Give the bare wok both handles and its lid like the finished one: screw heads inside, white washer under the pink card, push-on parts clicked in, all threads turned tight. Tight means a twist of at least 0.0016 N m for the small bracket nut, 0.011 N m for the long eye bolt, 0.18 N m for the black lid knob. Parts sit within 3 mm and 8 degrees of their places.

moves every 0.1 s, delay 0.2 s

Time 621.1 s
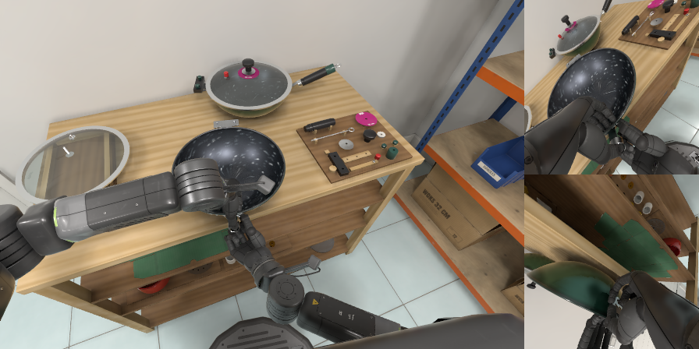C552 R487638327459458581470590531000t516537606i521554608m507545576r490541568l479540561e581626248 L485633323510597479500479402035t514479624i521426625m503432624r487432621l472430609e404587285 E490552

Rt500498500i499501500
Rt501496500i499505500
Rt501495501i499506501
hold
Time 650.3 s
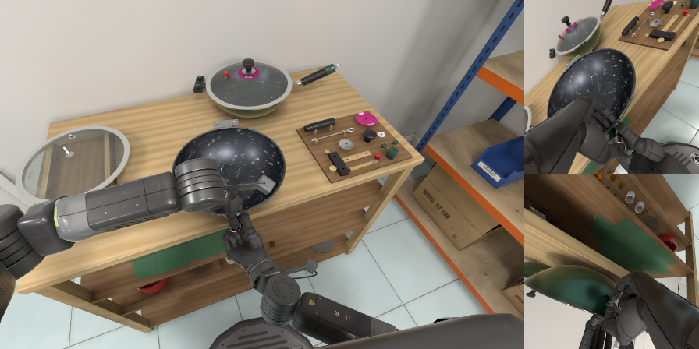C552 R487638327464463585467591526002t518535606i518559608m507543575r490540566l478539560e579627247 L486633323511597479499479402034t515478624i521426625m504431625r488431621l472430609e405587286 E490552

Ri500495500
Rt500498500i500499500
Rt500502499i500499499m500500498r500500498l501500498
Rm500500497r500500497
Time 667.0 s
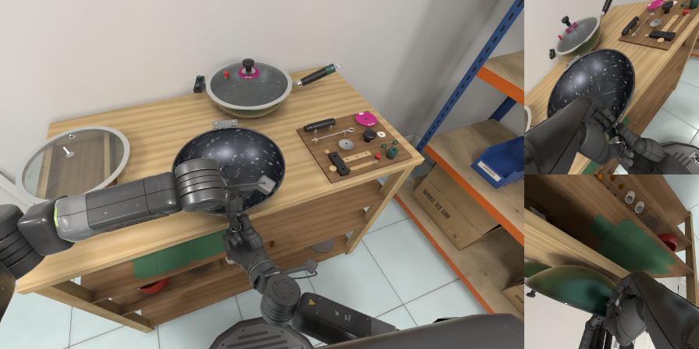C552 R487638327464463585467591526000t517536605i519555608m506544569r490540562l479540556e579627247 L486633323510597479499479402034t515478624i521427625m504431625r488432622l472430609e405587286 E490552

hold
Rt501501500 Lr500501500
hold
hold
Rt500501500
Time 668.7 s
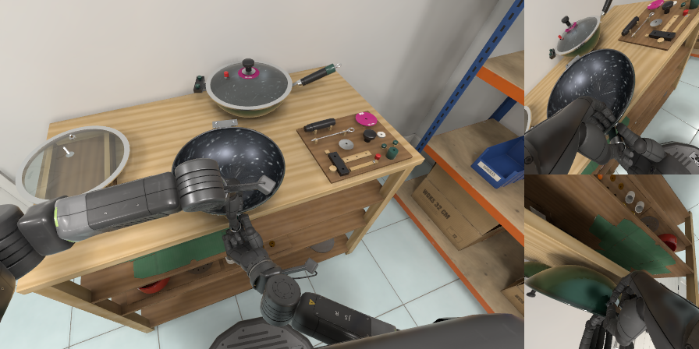C552 R487638327464462585467591526001t517535605i519558608m506544571r490541563l478540557e579627247 L486633323511597479499479402034t515478624i521427625m504431625r488432621l472430609e405587286 E490552

Rt493502500m500501502
Rt497503500i502496500r500500502
Rt500504499i498495499l501500501 Lt500493499
Rt502506499i496494499m500500501
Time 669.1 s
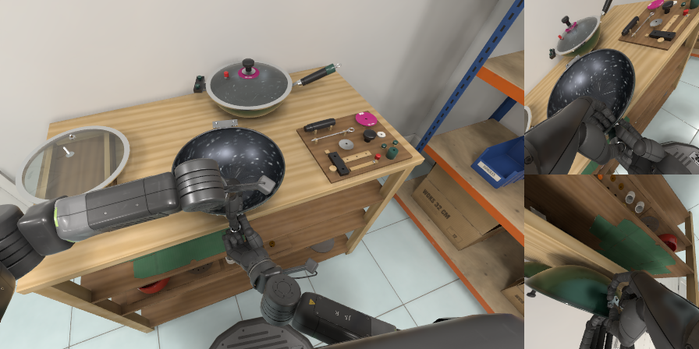C552 R487638327464463585467591526001t511535606i526557608m506544574r490541566l478540559e579627247 L486633323510597479499479402034t515478624i521427625m504431625r488432621l472430609e404587286 E490552

Rt503505499
hold
Rt503503499m500500501l500500501
Rt503502499i498499499r500500501
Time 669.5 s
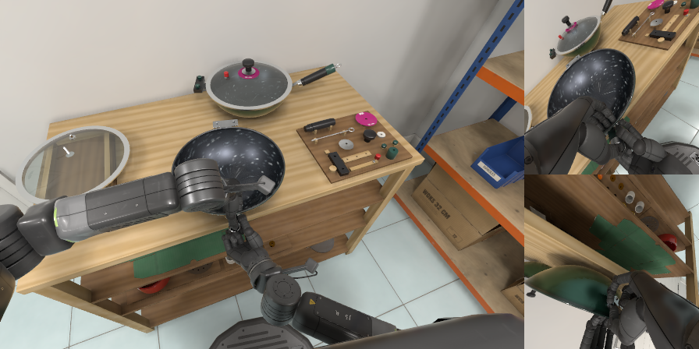C552 R487638327464463585467591526000t512538606i524552608m506544575r490541567l479540560e579627247 L486633323510597479499479402034t515478624i521427625m504431625r488432621l472430609e404587286 E490552

Rt504502499
Rt504502499i497499499
Rt504502499
Rt504502498i498498498
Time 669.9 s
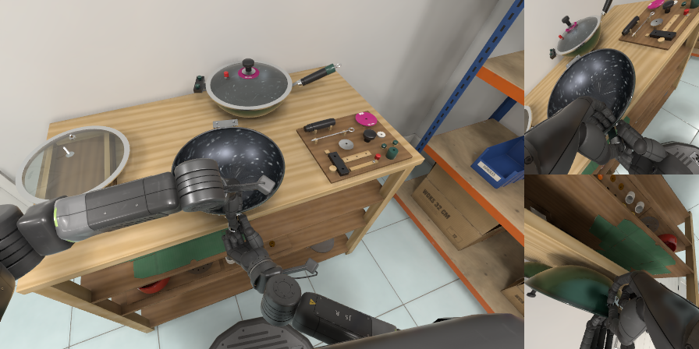C552 R487638327464463585467591526000t514538606i522553608m506544576r490541568l479540560e579627247 L485633323510597479500479402034t514478624i521427625m504431625r488431621l472430609e404587286 E490552

Lt502493499
Rt502499500i499502500 Lm500503499
Rt501498500i499504500
Rt501497500i499506500
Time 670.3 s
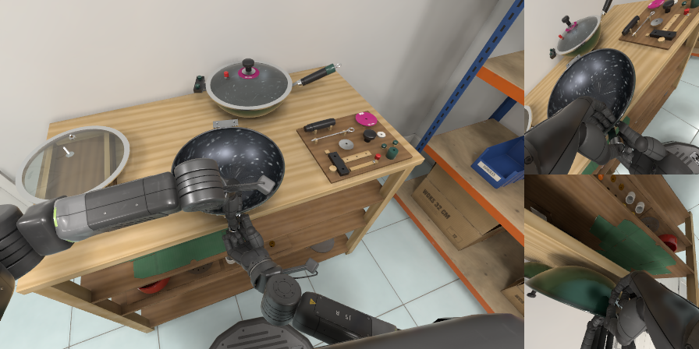C552 R487638327464463586467591526000t517536606i520554608m506544576r490541568l479540561e579627247 L485633323510597479500479402034t514479624i521427625m504431625r488432621l472430609e404587285 E490552

Rt499497500i501504500
Rt495499500i504501500
Rt491501500i507498500
Rt491502500i507497500
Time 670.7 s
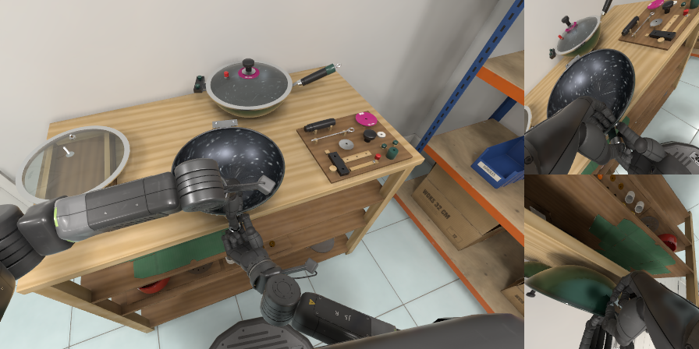C552 R487638327464463585467591526003t518534606i519559608m506544576r490541568l479540561e579627247 L486633323510597479499479402034t515478624i521427625m504431625r488432621l472430609e405587286 E490552

Rt495502500i504496500
Rt499504499i500496499
Rt502505499i497494499
Rt503506499i496495499
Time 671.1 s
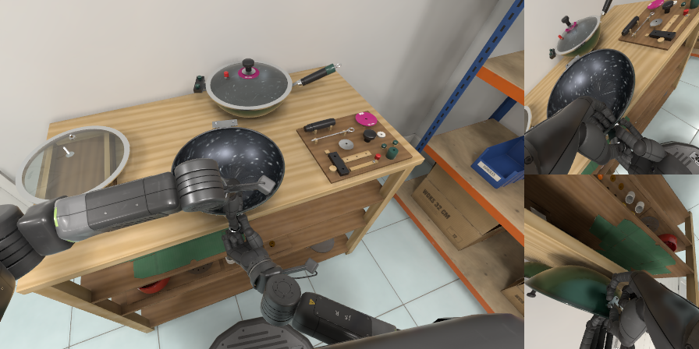C552 R487638327464463586467591526000t510535606i527556608m506544576r490541568l479540561e579627247 L486633323510597479499479402034t515478624i521427625m504431625r488432621l472430609e404587286 E490552

hold
Rt502503499i498499499
Rt503502499
Rt504502499i498499499
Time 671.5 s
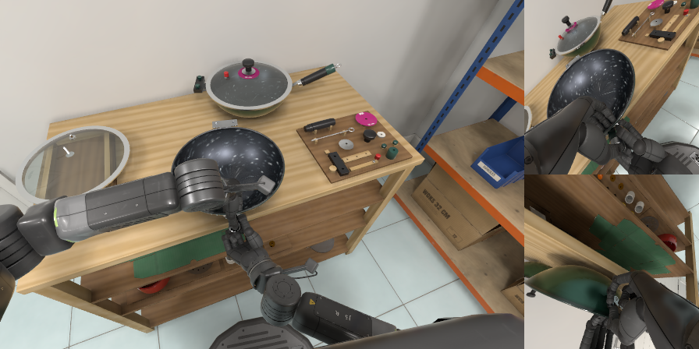C552 R487638327464463585467591526000t512538606i524552608m506544576r490541568l479540561e579627247 L486633323510597479499479402034t515478624i521427625m504431625r488432621l472430609e404587286 E490552

Ri497499499
Rt504502498
Rt504502498i498498498
Rt504503498
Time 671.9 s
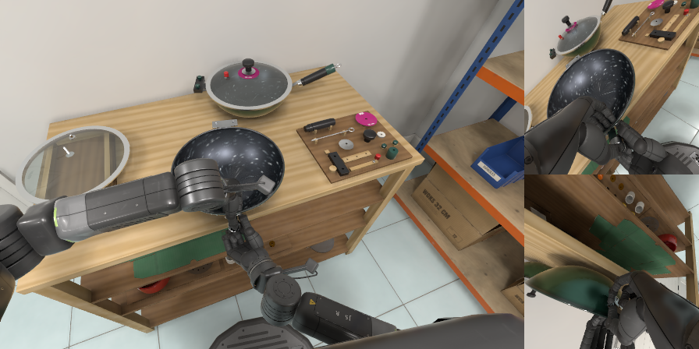C552 R487638327464463586467591526000t514537606i522553608m506544576r490541568l479540561e579627247 L485633323510597479499479402034t515478624i521427625m504431625r488432621l472430609e404587286 E490552

Ri499498499
Rt501501499i500500499
Rt500499500i499503500
Rt500497500i499506500
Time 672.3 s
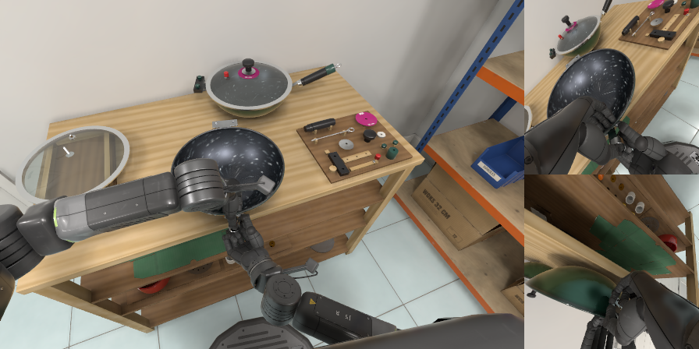C552 R487638327464463586467591526000t518536606i519554608m506544576r490541568l479540561e579627247 L485633323510597479500479402034t514479624i521427625m504431625r488432621l472430609e404587285 E490552

hold
hold
Ri500501500
Rt499500500i501500500
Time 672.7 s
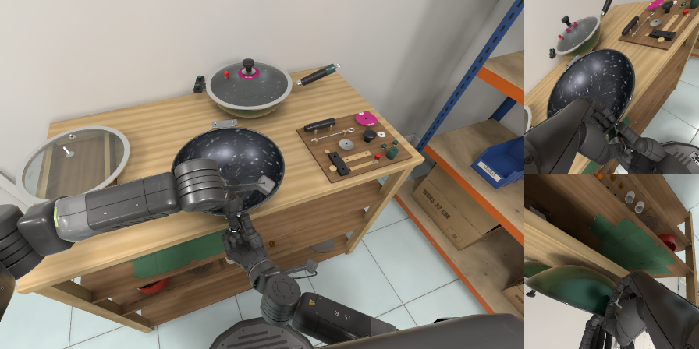C552 R486638327464463585467591526003t518534605i518559608m507544576r490541568l479540561e579627247 L486633323510597479499479402034t515478624i521427625m504431625r488432621l472430609e405587286 E490552

Rt499500500i500501500
Rt500499501m500500499r500500499
Rt500499501i499502500m500499498r500500498l500499499 Lr500501500
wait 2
Lr500502499
hold
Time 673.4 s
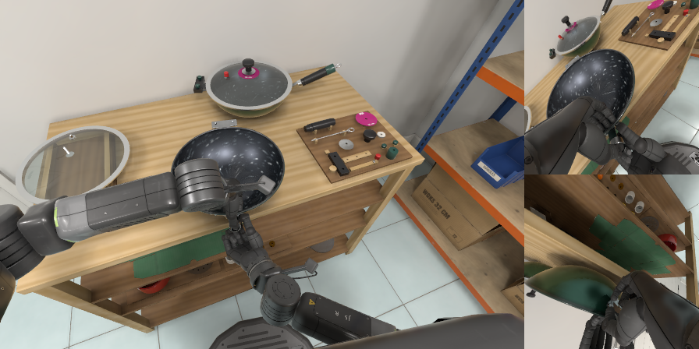C552 R487638327464463585467591526005t518533606i518561608m507544574r490541566l479540560e579627247 L486633323511597479499479402034t515478624i521427625m504431625r488432621l472430609e405587286 E490552

Lr500501500
hold
hold
hold
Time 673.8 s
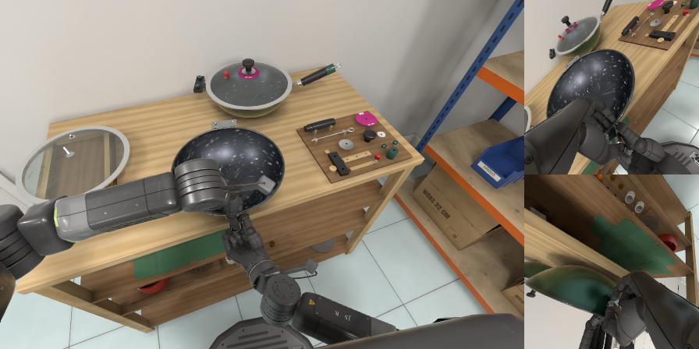C552 R487638327464463585467591526005t518533606i518561608m507543574r490541566l479540560e579627247 L486633323511597479499479402034t515478624i521427625m504431625r488432621l472430609e405587286 E490552

hold
hold
Lt500493500
hold
Lt500493499
Lr500502499
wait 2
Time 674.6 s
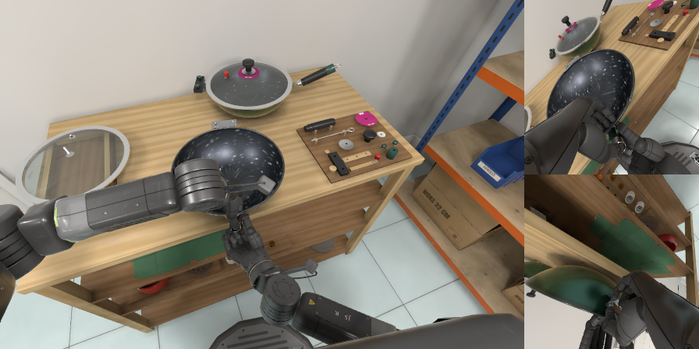C552 R487638327464463585467591526005t518533606i518562608m507543574r490541566l479540560e579627247 L486633323511597479499479402034t515478624i521427625m504431625r488432622l472430609e405587286 E490552

Lt499493499r500501500
hold
hold
hold
hold
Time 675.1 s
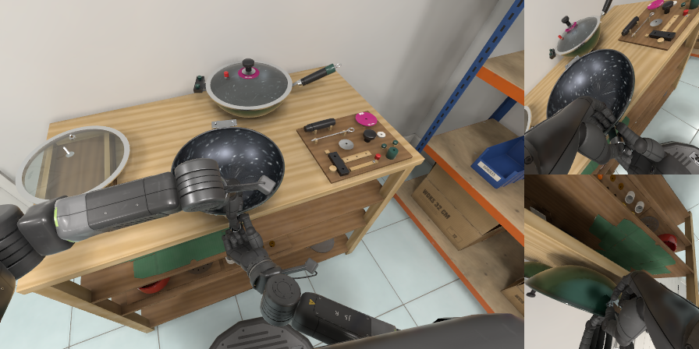C552 R487638327464463585467591526005t518533606i518562608m507543574r490541566l479540560e579627247 L486633323511597479499479402034t515478624i521427625m504431625r488432621l472430609e405587286 E490552

hold
hold
hold
hold
hold
hold
hold
hold
hold
hold
hold
Lt499493499
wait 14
Rt500501500i500499500
Rt500505500i501495500
hold
Ri501495500 Lt498493499
Rt500497500i500495500
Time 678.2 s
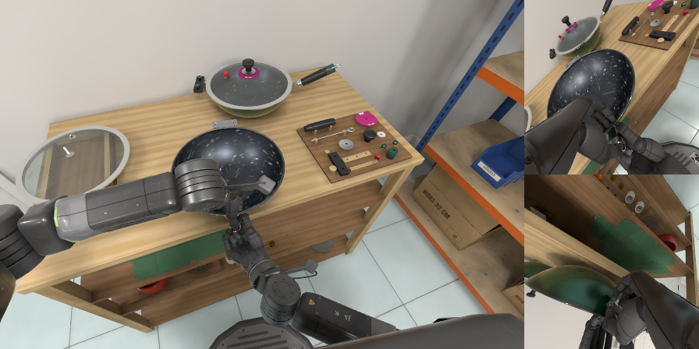C552 R487638327464463585467591526001t518535607i519559608m507543574r490541566l479540560e579627247 L486633323511597479499479402034t515478624i521427625m504431625r487432621l472430609e405587286 E490552

Ri500495500 Lt499493499
Rt500500499i500499499
Ri500499498m500500497r500500497l500500498
Rt500503499i500498499
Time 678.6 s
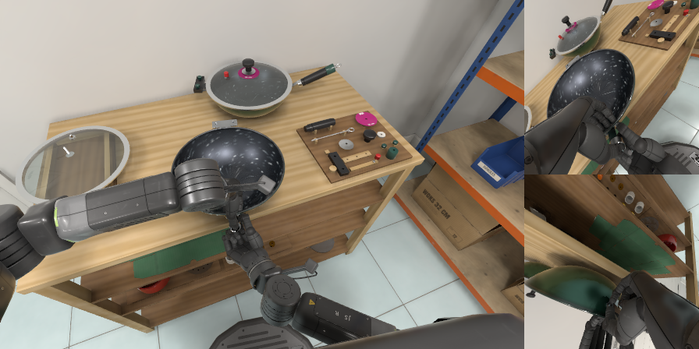C552 R487638327464463586467591526000t518534607i519554609m507543574r490541566l479540560e579627247 L486633323511597479499479402034t515478624i521427625m504431625r487432621l472430609e405587286 E490552

Ri500498499m500500497r500500497l500500497
Rm500500497r499500497
Rr499501498l500500498
hold
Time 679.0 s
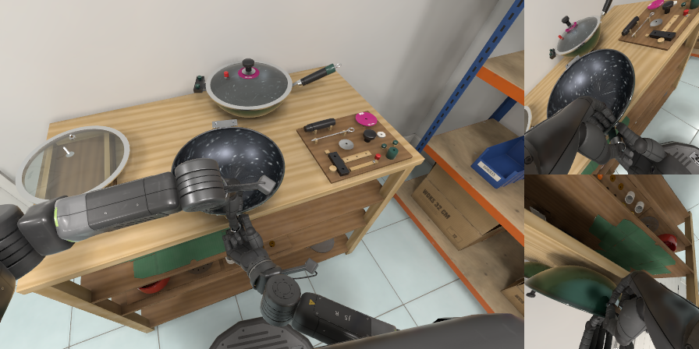C552 R487638327464463585467591526000t518535606i519555608m507543571r491541563l479540557e579627247 L486633323510597479499479402034t515478624i521427625m504431625r487432621l472430609e405587286 E490552

hold
Rm500500499
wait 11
Ri500499499m500500501r500500501l500500501
Rt500499500i500504500m500500502r500500502l500500502
Rt500497500i501505500m500500503r500500503
Rt498497500i503504500m500500503l500500502
Rt494499500i506500500m500500503r500500502
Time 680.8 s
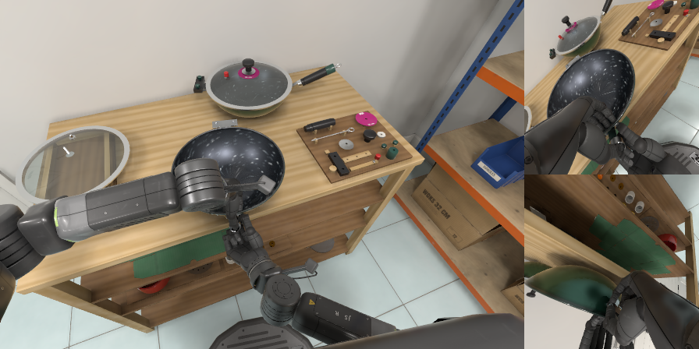C552 R487638327464462585467591526000t518535606i519556607m507543569r490541562l478540556e579627247 L486633323510597479499479402034t515478624i521427625m504431625r487432621l472430609e405587286 E490552

Rt492501500i507497500r500500502l501500502
Rt492502500m500501502r500500502
Rt497503500i502496500 Lm500502500
Rt500505499i498495499r500500501l500500501 Lt500493499
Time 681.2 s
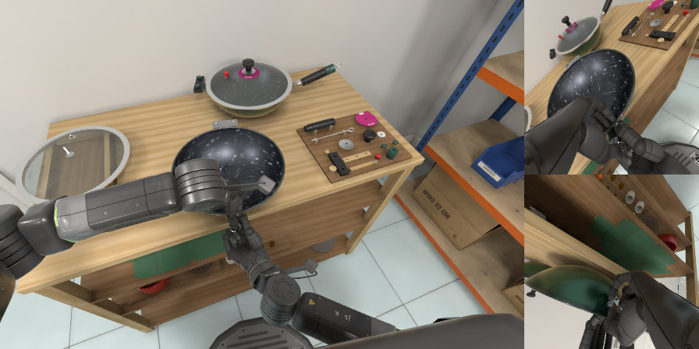C552 R487638327464462585467591526002t512534606i525558608m507543573r490541565l478539559e579627247 L486633323510597479499479402034t515478624i521427625m504431625r487432621l472430609e405587286 E490552

Rt503506499i497494499m500500501r500500501
Rt503505499i496496499l500500501
Rr500500501
Rt502502499 Lt501493499
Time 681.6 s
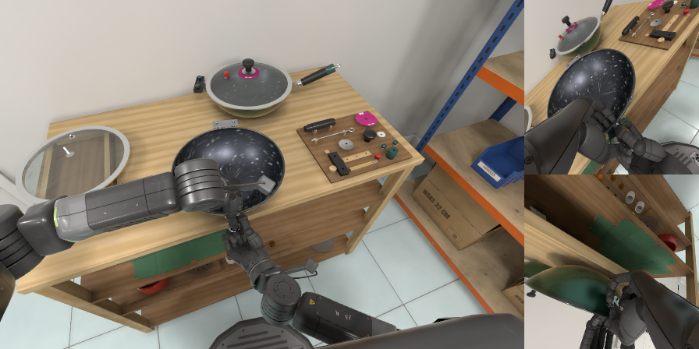C552 R487638327464462585467591526000t511537606i525552607m507544574r490541567l478539560e579627247 L486633323510597479500479402034t514478624i521427625m504431625r487432621l472430609e404587286 E490552

Rt503502499i498498499m500500501
Rt504502499i498499499
Rt505502499i498499499
Rt505502499i498498498
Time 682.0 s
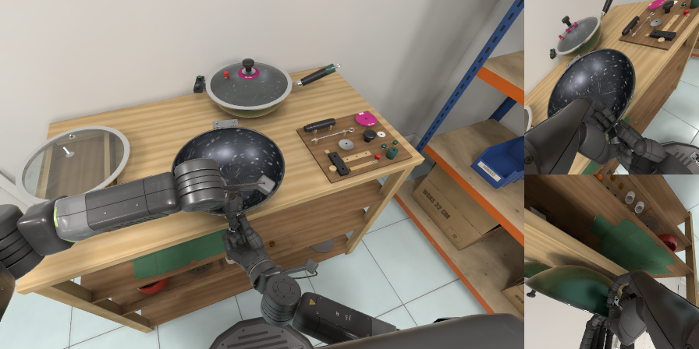C552 R487638327464463585467591526000t512537606i523553608m507544575r490541567l478539561e579627247 L486633323510597479500479402034t514478624i521427625m504431625r487432621l472430609e404587286 E490552

Ri498498498l500500501
Rt503503498
Rt502499499i499500499
Rt501498499i499503499
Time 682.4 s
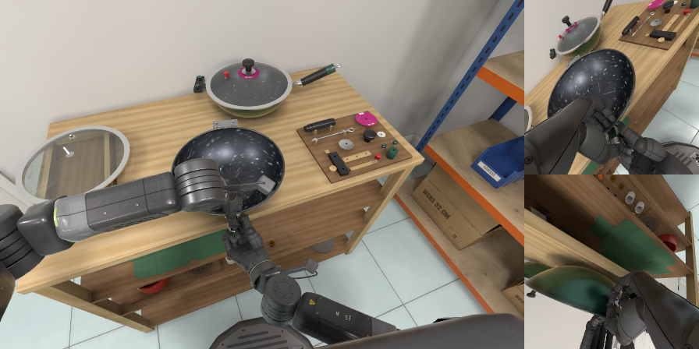C552 R487638327464463586467591526000t517536607i520555608m507544575r490541567l478539561e579627247 L486633323510597479500479402034t514478624i521427625m504431625r487432621l472430609e404587286 E490552

Rt501497500i499505500 Lt501493499
Rt499498500i501504500r500500501
Rt495499500i504501500
Rt491501500i507498500
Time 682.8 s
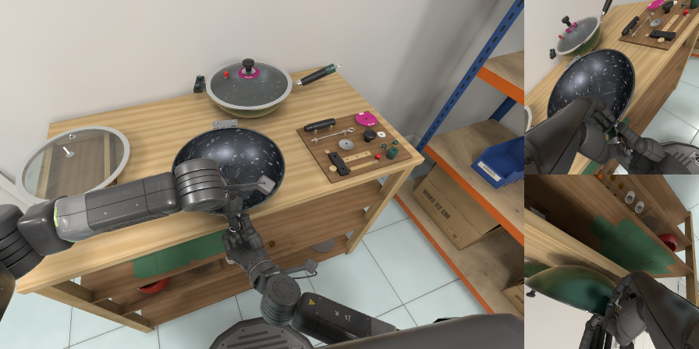C552 R486638327464463585467591526002t519534606i518558608m507544575r490541567l478539562e579627247 L486633323510597479499479402034t514478624i521427625m504431625r487432621l472430609e405587286 E490552

Rt491501500i507497500
Rt495502500i504496500
Rt499504500i500495499
Rt502506500i497494499 Lt501493499
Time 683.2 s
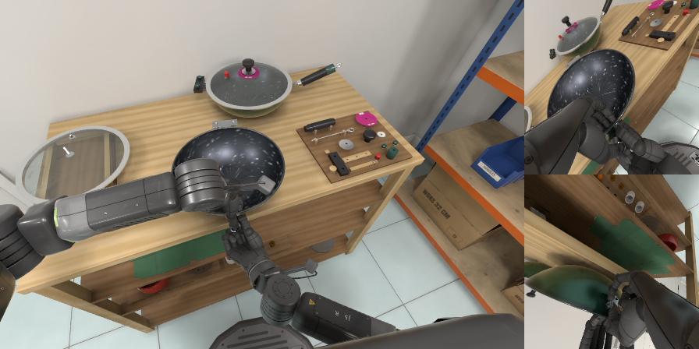C552 R487638327464463585467591526002t511534606i525558608m507544575r490541568l478539562e579627247 L486633323510597479499479402034t514478624i521427625m504431625r487432621l472430609e405587286 E490552

Rt503506499i497495499
Rt503504499i498497499
Rt502502499i498499499
Rt503502499 Lm500503499
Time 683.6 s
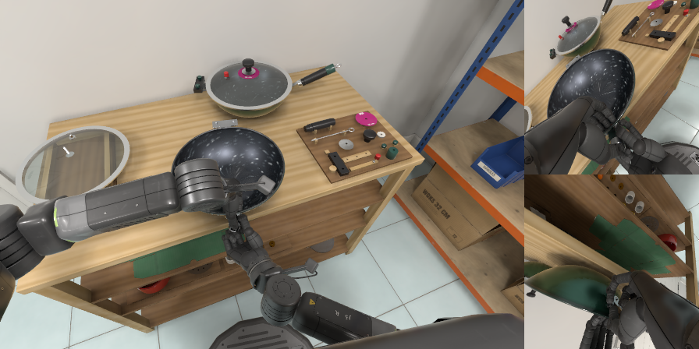C552 R487638327464463585467591526000t512538607i524551607m507544575r490541568l478539562e579627247 L486633323510597479499479402034t514478624i521427625m504431625r487432621l472430609e404587286 E490552

Ri497499499
Rt504501499i497499499
Rt504501499 Lt502493499
Rt505502499i498499499
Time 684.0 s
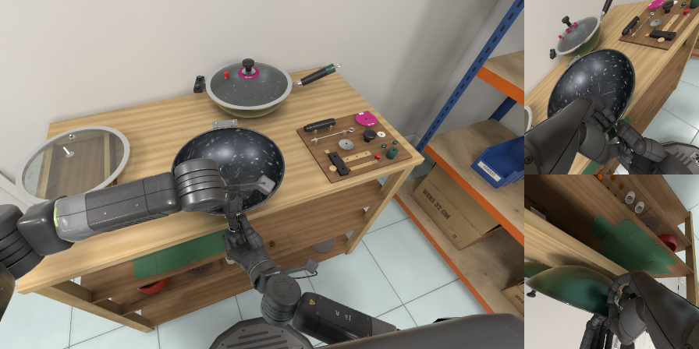C552 R487638327464463586467591526000t513537606i522553608m507544575r490541568l478539562e579627247 L485633323510597479500479402034t514478624i521427625m503431625r487432621l472430609e404587286 E490552

hold
Lm501502500
Rt501500499i500500499 Lr500501500
Rt500497499i499504500
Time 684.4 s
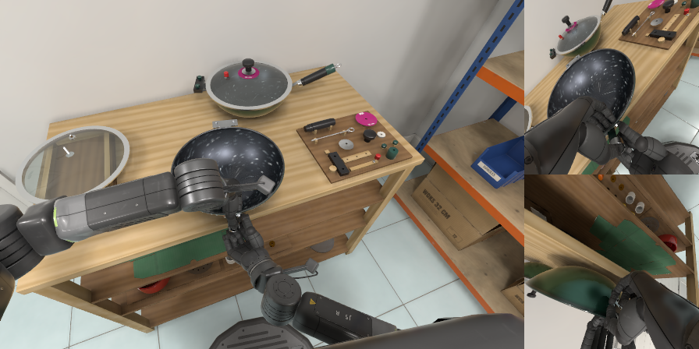C552 R487638327464463586467591526000t518537606i520553607m507544575r490541568l478539562e579627247 L485633323510597479500479402034t514479624i521427625m503431625r487432621l472430609e404587285 E490552

Rt501495500i499507501
Rt500496500
hold
Ri500501500
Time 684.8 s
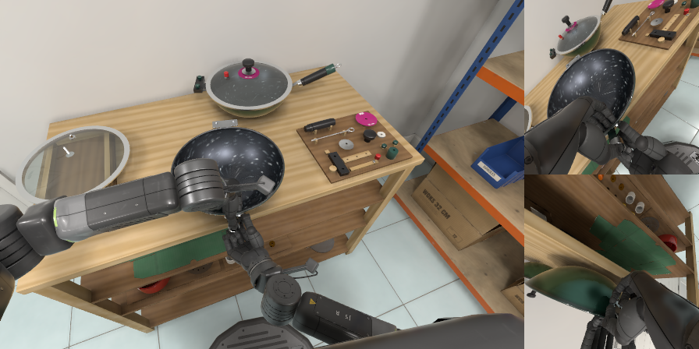C552 R487638327464463585467591526002t519534605i519558607m507544575r490541568l478539562e579627247 L486633323510597479499479402034t515478624i521427625m504431625r487432621l472430609e404587286 E490552

Rt499500501
Rt500500501
Rt499500500i499501500m500500499r500500499
Rt499499500i499502500m499499499r500499498l501500498
hold
Lm499503499
hold
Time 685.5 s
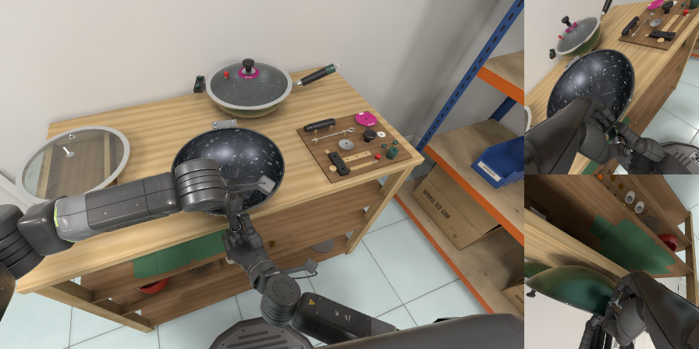C552 R487638327464463585467591526005t518533606i518561608m506544575r490541567l479539561e579627247 L486633323511597479499479402034t515478624i521427625m504431625r487432621l472430609e405587286 E490552

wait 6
Lt500493499
hold
Rt500502500i500498500
Rt500505500i501495500
hold
Ri501495500
Rt500497500i500495500 Lm501503499
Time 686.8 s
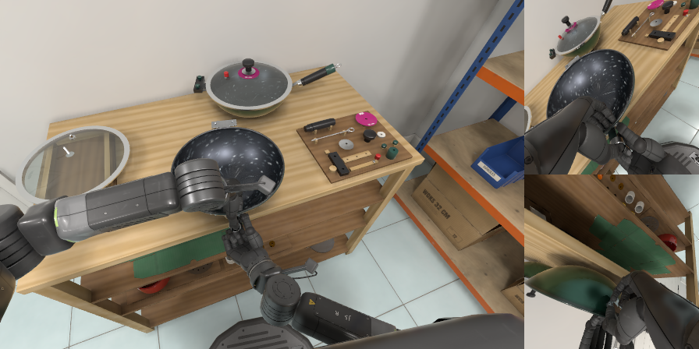C552 R487638327464463585467591526001t518535606i519558608m506543574r490540566l479539560e579627247 L486633323511597479499479402034t515478624i521427625m503431625r487432621l472430609e405587286 E490552

Ri500495500
Rt500500499i500499499
Rt500502499i500499498m500500498r500500497l500500498
Rt500503499i500498498m500500497l500500497
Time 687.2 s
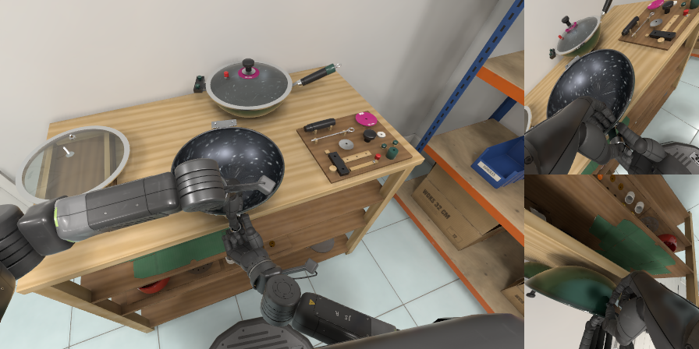C552 R487638327464463586467591526000t518533606i519554609m506543574r490540566l479539560e579627247 L486633323510597479499479402034t515478624i521427625m504431625r487432621l472430609e405587286 E490552

Rm500500497r500500497
Rm500500497r500500497l500500498 Lt499493499
Rr500501498l500501498
Rm500501498r500501498
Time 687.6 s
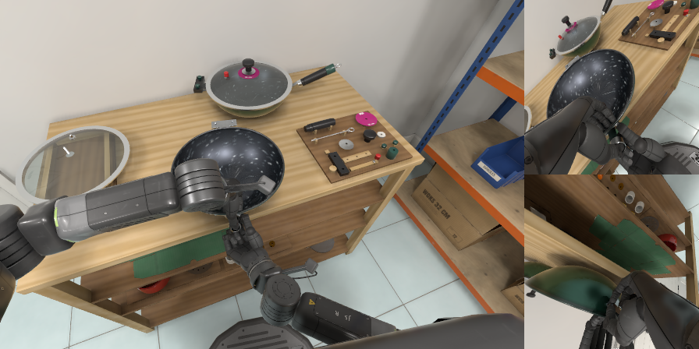C552 R487638327464463585467591526000t518535606i519555608m506543571r490540563l479539557e579627247 L486633323510597479499479402034t515478624i521427625m504431625r487432621l472430609e405587286 E490552

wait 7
Lr501501500
hold
hold
Lr500501500
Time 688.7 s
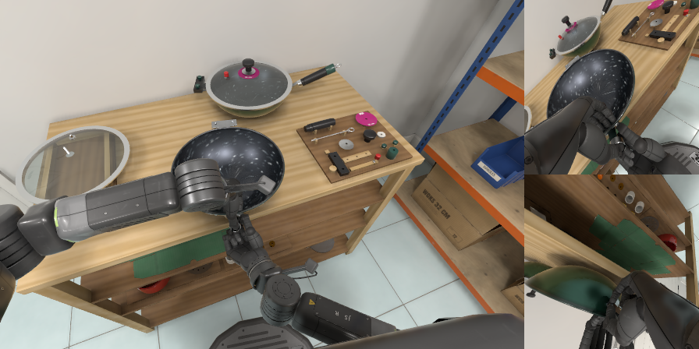C552 R487638327464463585467591526000t518535606i519555608m506544569r490541561l478540555e579627247 L486633323510597479499479402034t515478624i521427625m504431625r488432621l472430609e405587286 E490552

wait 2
Ri500500499m500500501r500500501l500500501
Rt500498500i500504500m500500502r500500502l500500502
Ri501505500m500500503r500500503
Rt497498500i504503501m500500503r500500503l500500502
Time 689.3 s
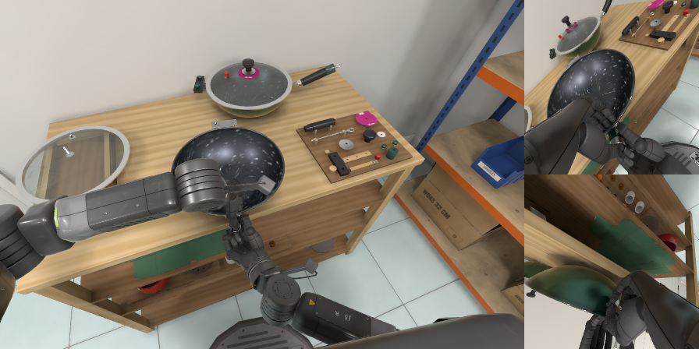C552 R487638327464462585467591526000t518535606i519555608m506544569r490541561l478540556e579627247 L486633323510597479499479402034t515478624i521427625m504431625r488432621l472430609e405587286 E490552

Rt493500500i506500500m500500503l500500502
Rt491501500i507497500r500500502
Rt494502500i505496500m500501502l501500502
Rt498503500i501496500
